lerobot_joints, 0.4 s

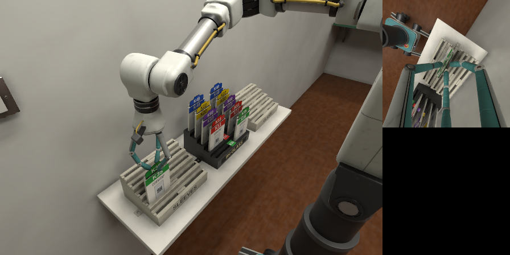R joints 91 3 -111 102 86 -70 100, 453 153 197, 1 0 -100, 100 0 1, 21, tips 0 -17 199, 15 9 199, -15 9 200. Torso joints 470. Base. Camera 65 448 698, 51 -61 -60, -76 -65 0
{"j1.pos": 90.9, "j2.pos": 2.6, "j3.pos": -110.5, "j4.pos": 101.8, "j5.pos": 85.8, "j6.pos": -70.2, "j7.pos": 99.7, "grip.pos": 12, "thumb_x.pos": 0.0, "thumb_y.pos": -17.2, "thumb_z.pos": 199.0, "index_x.pos": 14.8, "index_y.pos": 8.5, "index_z.pos": 199.4, "middle_x.pos": -14.7, "middle_y.pos": 8.5, "middle_z.pos": 199.6, "t1.pos": 470.0, "forward.pos": 0.0, "left.pos": 0.0, "turn_left.pos": 0.0}

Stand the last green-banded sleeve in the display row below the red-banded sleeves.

{"j1.pos": 89.1, "j2.pos": 2.1, "j3.pos": -112.4, "j4.pos": 100.4, "j5.pos": 84.4, "j6.pos": -68.5, "j7.pos": 99.3, "grip.pos": 12, "thumb_x.pos": 0.0, "thumb_y.pos": -17.3, "thumb_z.pos": 198.9, "index_x.pos": 14.4, "index_y.pos": 8.6, "index_z.pos": 199.3, "middle_x.pos": -14.3, "middle_y.pos": 8.6, "middle_z.pos": 199.5, "t1.pos": 472.3, "forward.pos": 0.0, "left.pos": 0.1, "turn_left.pos": 0.0}
